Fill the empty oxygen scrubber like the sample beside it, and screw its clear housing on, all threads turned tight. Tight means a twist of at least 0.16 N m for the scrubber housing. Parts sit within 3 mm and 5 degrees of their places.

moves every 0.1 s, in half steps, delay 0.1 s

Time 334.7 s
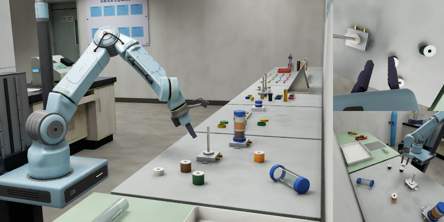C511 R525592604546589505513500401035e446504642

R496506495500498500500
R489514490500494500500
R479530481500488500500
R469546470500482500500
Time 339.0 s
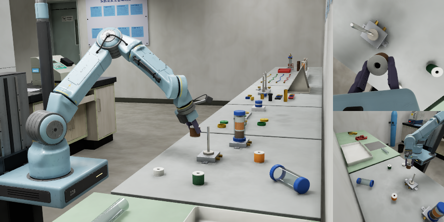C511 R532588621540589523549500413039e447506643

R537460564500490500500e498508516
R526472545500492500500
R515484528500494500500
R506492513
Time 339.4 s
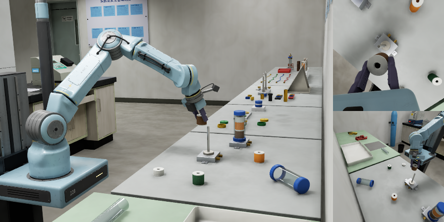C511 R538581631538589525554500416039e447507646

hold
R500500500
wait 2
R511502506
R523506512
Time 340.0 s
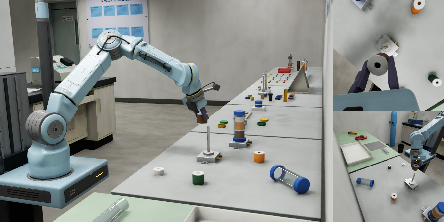C511 R538581632538589525554500416039e448508646

R530512518
R530518518
R520524511
R508532503
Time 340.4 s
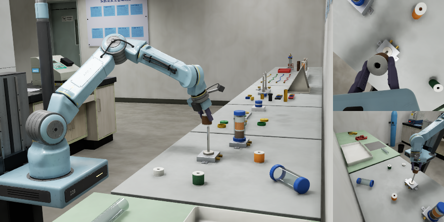C511 R544584635538589525554500416039e452514648

R500544500
R499564498e519522503
R500572500
R501570497
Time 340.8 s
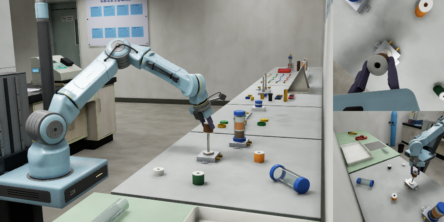C511 R545593636538589525555500416039e455517649

R501568497
R499560498
R499544498e514532516
R499526498e508528518
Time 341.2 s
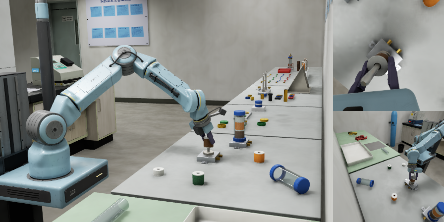C511 R545608636538589525555500416039e459524651

R501512497e503516512
hold
hold
R501500497500500500523
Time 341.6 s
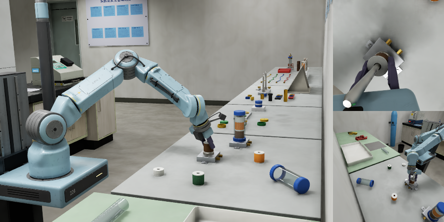C511 R545611636539589525555500416039e460528654

hold
hold
R499500503
hold
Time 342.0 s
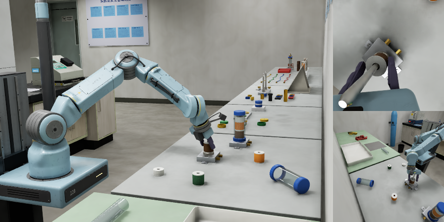C511 R545611635539589525554500416062e461528653

hold
hold
hold
R499488492
R496472486
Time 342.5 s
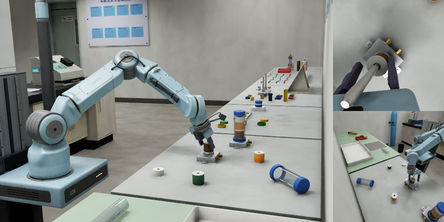C511 R545611635538589525555500416062e460528653

R486446482500502500500
R479422483500504500500
R482412479500506500500e464446483
R498416477500508500500e474456481
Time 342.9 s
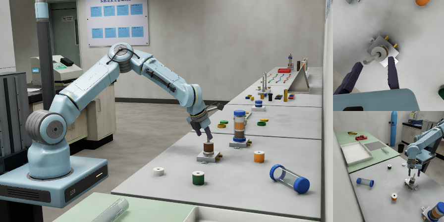C511 R541596631539589524552500415062e454517651

R532438473500514500500
R565464474500518500500
R593486472500520500500
R603496472499522498500
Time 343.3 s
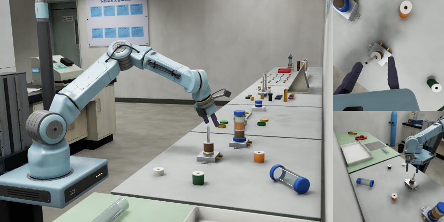C511 R553586625542589519541500409062e460521648

R608506472499524498500e573574468
R605518476501524497500e574578459
R595540478501522497500e567586459
R582562483501520497500e560590463
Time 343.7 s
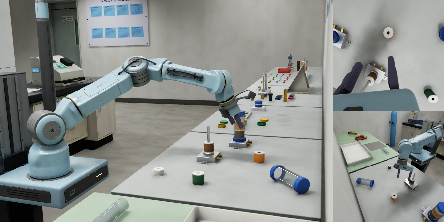C511 R575590620545588511525500403062e475538640

R560582491502516499500e545584474
R537584495502512499500e528568485
R520568500499508498500
R511544500499504498500
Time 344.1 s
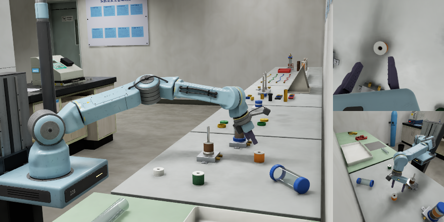C511 R585606618546588507515500401062e483554636

R503520501
hold
hold
hold
hold
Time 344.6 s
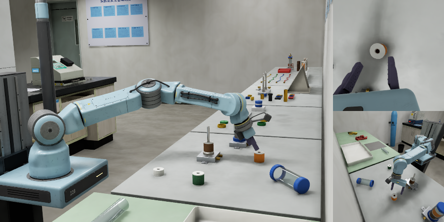C511 R585609618547588507515500401062e483555636

R505510502
R513522505
R520536506
R526542508
R521538508
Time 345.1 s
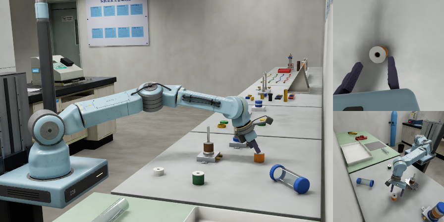C511 R588614620547588507515500401062e486562632

R513526510
hold
R501504502
hold
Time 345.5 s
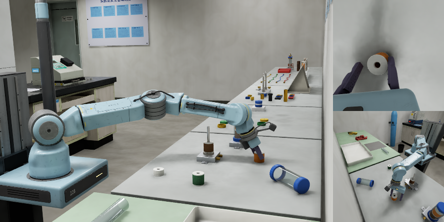C511 R591619621547588507515500401062e487566631

R500500500500500500475
R500500500
hold
hold
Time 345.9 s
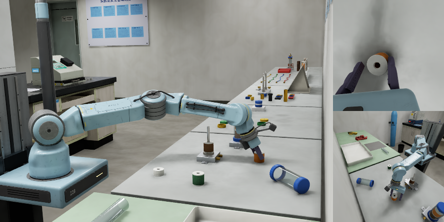C511 R591619621547588507515500401053e487566631

hold
R500500500500500500496
hold
hold
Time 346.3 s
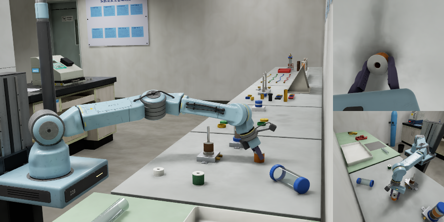C511 R591619621547588507515500401039e487566631

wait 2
R500486500500498500500
R500468500500496500500
R501438502500492500500
R501414502500488500500
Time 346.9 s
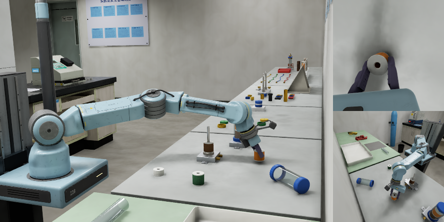C511 R591614621547588508517500401039e487562630

R500398500500486500500
R498394501502484499500
R486392504502480499500
R473398508500478500500
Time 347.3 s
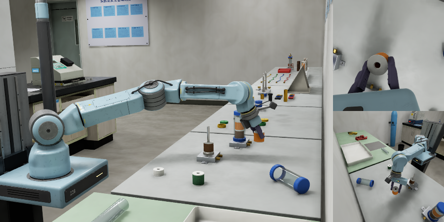C511 R591595621546588512526500403039e487554626

R453418512500474500500e468424521
R435440516500472500500e452412541
R419462520500472500500
R412484519499472503500
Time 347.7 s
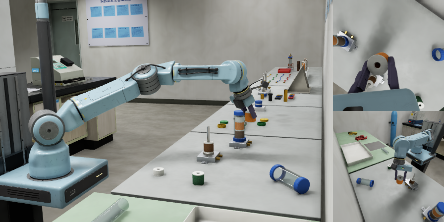C511 R581577623543588521544500410039e480538630

R408500519499472503500
R398508521500472500500
R393516521500470500500
R400524520499470503500e440440513
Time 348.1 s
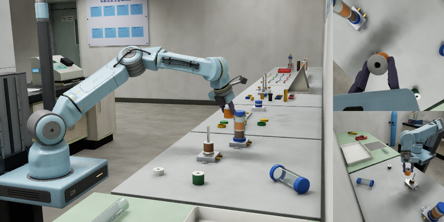C511 R561575628538588530562500422039e465522640

R415526516499474503500
R441520511499484503500
R466514506500490500500
R486510504
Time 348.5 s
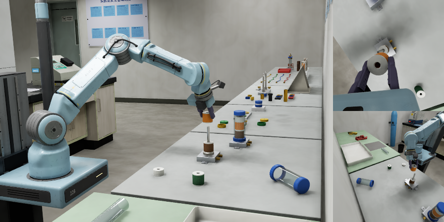C511 R543580631531588536575500434039e455511642

hold
R500500500
hold
hold
hold
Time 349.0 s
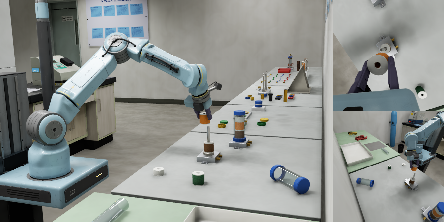C511 R541581631531588537577500436039e454511642

R506502508
R514506516
R519514524
R519518524
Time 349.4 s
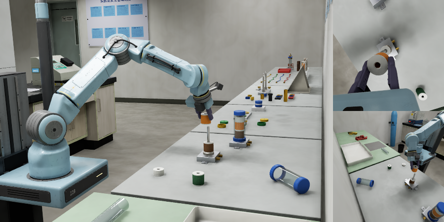C511 R544582634531588536577500436039e455513644

R514524516
R504528505500500500500
R500542500e512514501
R499554498e516518502
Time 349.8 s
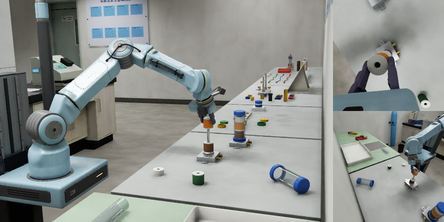C511 R545589637531588536577500436039e458517645

R499558498e518524505
R499552498e516524506
R500538500e512518503
R500524500
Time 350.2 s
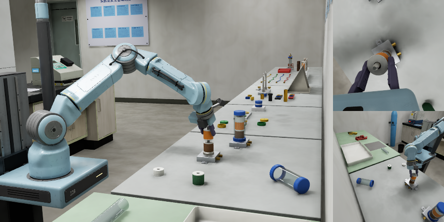C511 R545599636531588536577500436039e461521646

R499510498
hold
hold
R500500500500500500523
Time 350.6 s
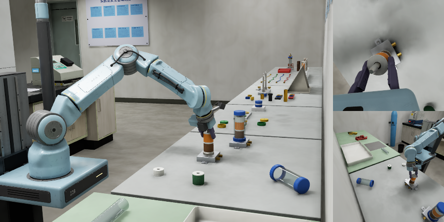C511 R545601636531588536577500436039e462522646

hold
R500500500
hold
hold
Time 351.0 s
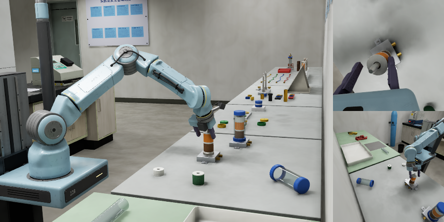C511 R545601636531588536577500436062e462522646

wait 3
R501490493
R497476484
R480458469498502501500
R462450458499504503500
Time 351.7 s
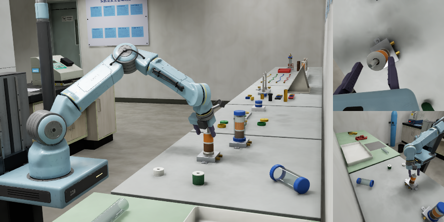C511 R544596633531588536576500435062e460519645

R442466447499506503500
R428488436499510503500e463448479
R418506433496512502500e466454478
R417516431496512502500
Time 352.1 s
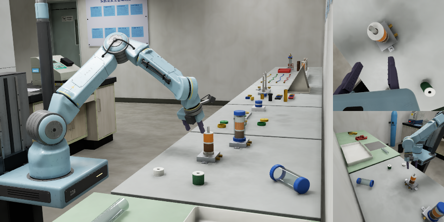C511 R529592619532589533572500430062e452508640

R418520433497510503500
R416520432497510503500
R417520431497512503500e485472472
R418522433499512503500e489474465
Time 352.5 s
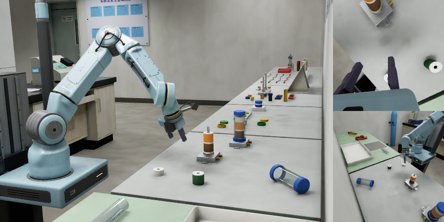C511 R513596607533590529567500425062e448503637

R419524431497512503500e495482465
R420528433497512503500e501488467
R432536445497512503500e517502473
R452546460497510503500e531516482
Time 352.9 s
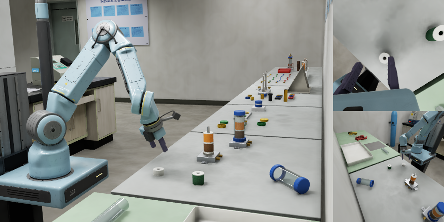C511 R495602592534591525560500420062e447499630

R478544479499506503500
R495534493
R503518501500502500500
hold
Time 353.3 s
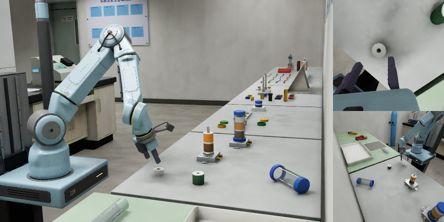C511 R491610588533591523556500417062e454503627

R500500500
hold
hold
R503510503
R510526507
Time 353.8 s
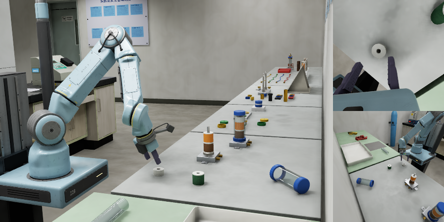C511 R491611588534591523556500417062e455504628

R514540511
R514548516
R508540514
R504528514e517522508
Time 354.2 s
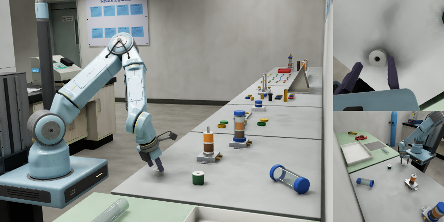C511 R494620591534591523556500417062e461511631

R501514506
hold
R500500500
R500500500500500500474
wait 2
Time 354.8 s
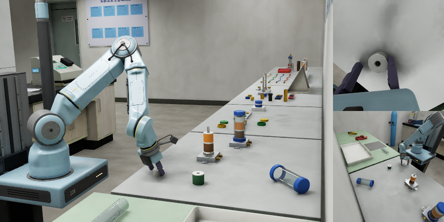C511 R494622592534591523556500417062e463514632

hold
hold
hold
hold
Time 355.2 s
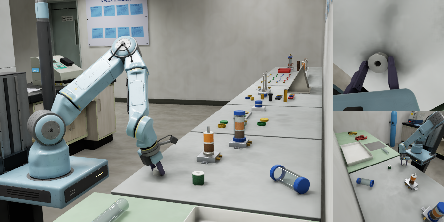C511 R494622592534591523556500417039e463514632

hold
R500500500500500500495
hold
hold
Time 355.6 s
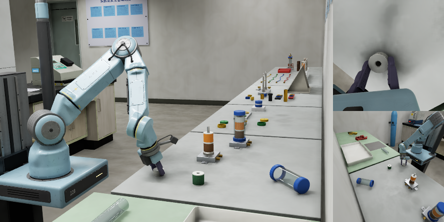C511 R494622592534591523556500417039e463514632

hold
hold
R501486502
R503468503
R511442510
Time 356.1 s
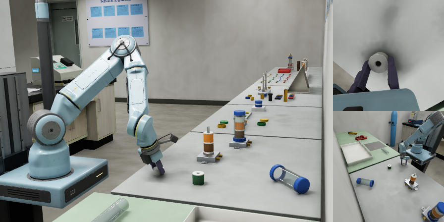C511 R494619593534591523556500417039e461511632

R521424519e436444509
R538420536e433452516
R554426548e444470527
R567442558500502500500e465492535
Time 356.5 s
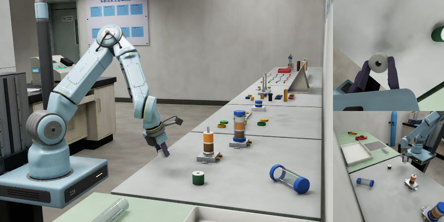C511 R502602600534591523556500417039e448502636

R574454564e482508539
R576462567e494518540
R576464569e500522539
R576464569500502500500e506526534
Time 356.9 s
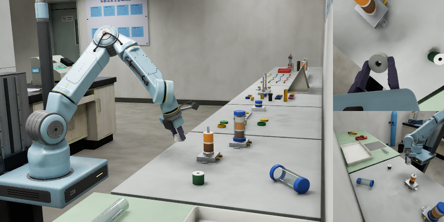C511 R518593614534591522555500417039e445505644

R578464568e511530530
R574466564
R565468559
R546478541
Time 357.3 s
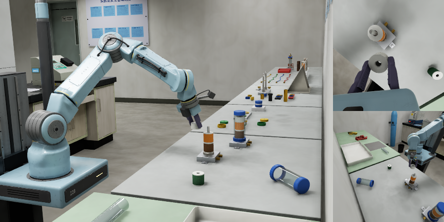C511 R534585628534592522554500416039e448512650

R528488525
R514494511
hold
R500500500
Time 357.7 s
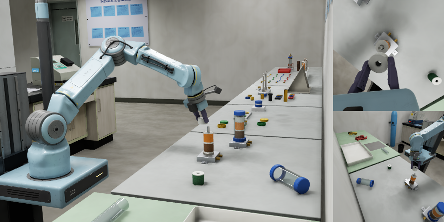C511 R538584631534591522554500416039e449514651

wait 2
R509502505
R518506512
R525514517
R527518517
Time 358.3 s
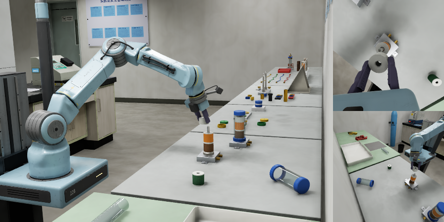C511 R541585633534592522554500416039e452516652

R517522510
R506524504
R500524500
R500526500e506506499
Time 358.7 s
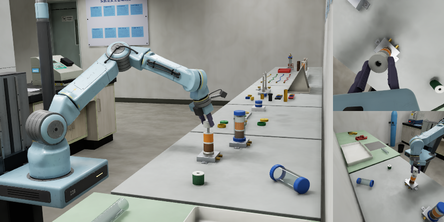C511 R544589635534591522554500416039e454520653

R500524500
R500518500
R500510500
hold
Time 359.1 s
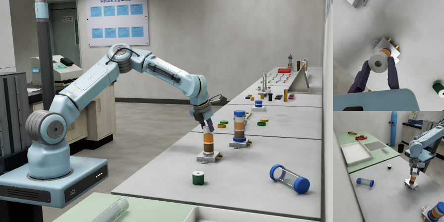C511 R544594635534591522554500416039e455521653

hold
hold
R500502500500500500523
hold
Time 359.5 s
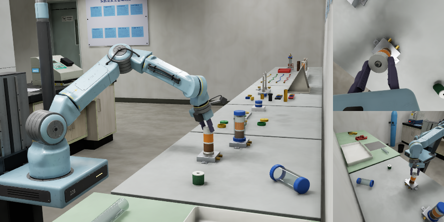C511 R544594635534591522554500416039e455521653

hold
hold
hold
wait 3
R499488494
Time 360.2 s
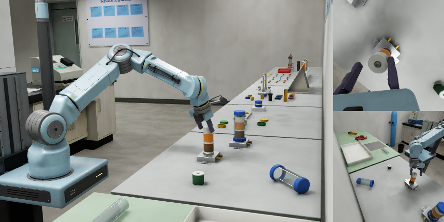C511 R544594635534591522554500416062e456522654

R496476486497496499500
R492462477491482495500
R492456473483466490500
R500466465472450486500
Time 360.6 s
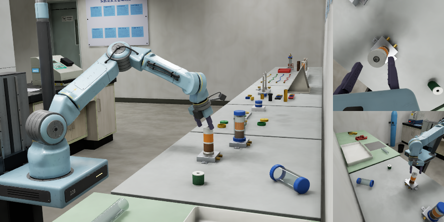C511 R543590632534592521559496420062e454518652

R509480461467438484500e501476467
R517496460465434485500e510482463
R522504460464434487510e516490467
R525510463462434488500e519498470
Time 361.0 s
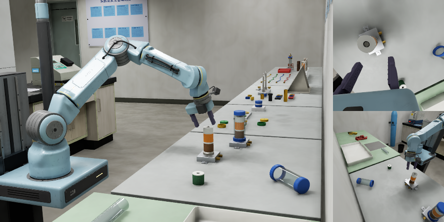C511 R545585623537592514588471461062e455512643

R525514463462434488500e520500471
R524514461463434490500e521506478
R526514460461434491500e523516488
R525516463460434494500e522520490
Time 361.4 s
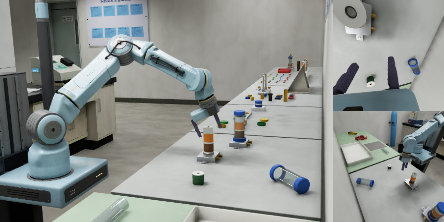C511 R551588615539592506590461518072e460514638

R523514464461434495500e523520492
R526514460461432495500e524520490
R526514460459434496500e524522490
R524514461460436498500e522526495
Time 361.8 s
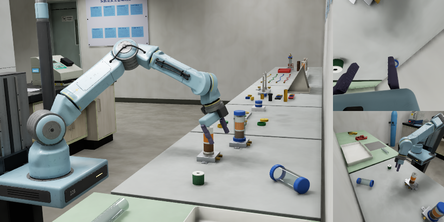C511 R556591606541591499567471569072e465518636

R524514461459434501500e522522490
R525514463460434503500e524524490
R524514461460434503500e523522488
R525514463458434503500e522524490
